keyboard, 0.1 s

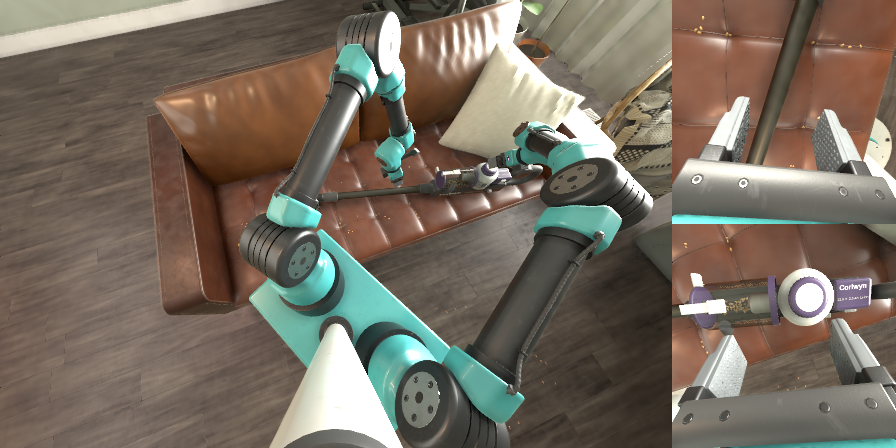R 654 728 547, -1 90 43, 98 -7 17, 83. L 259 838 547, 36 93 9, 25 0 -97, 62. Camera 1475, 0 93 36, 100 0 0

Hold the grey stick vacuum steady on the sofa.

L> d1 f12 s4 i2 e2 j2
